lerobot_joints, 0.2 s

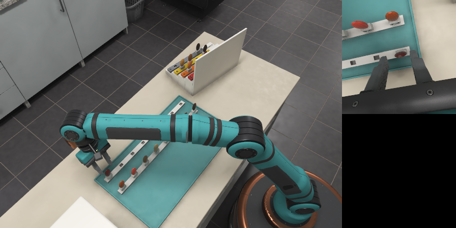R joints -43 32 60 11 104 36, 656 604 102, -34 -5 -94, -13 99 -1, 38. Base. Camera 150 753 1096, 42 -41 -81, -70 -72 0
{"j1.pos": -42.6, "j2.pos": 32.3, "j3.pos": 60.2, "j4.pos": 11.3, "j5.pos": 103.8, "j6.pos": 36.5, "grip.pos": 34, "forward.pos": 0.0, "left.pos": 0.0, "turn_left.pos": 0.0}

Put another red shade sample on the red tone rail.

{"j1.pos": -42.6, "j2.pos": 32.4, "j3.pos": 60.1, "j4.pos": 11.6, "j5.pos": 103.6, "j6.pos": 36.5, "grip.pos": 34, "forward.pos": 0.0, "left.pos": 0.2, "turn_left.pos": 0.0}
